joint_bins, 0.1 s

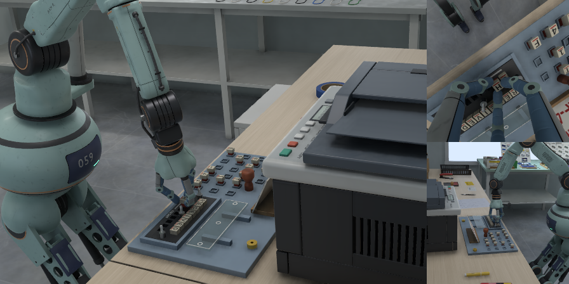R joints 18 38 111 28 31 -68, 408 -90 52, -2 22 -98, 90 42 7, 17, tips 0 -18 146, 13 7 146, -15 8 146. Torso joints 272. Base. Camera 1126 -1231 811, -44 80 -42, 89 44 -9

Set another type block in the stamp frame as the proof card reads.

128 128 128 128 128 128 3 128 128 128 128 128 128 128 128 128 128 128 128 128
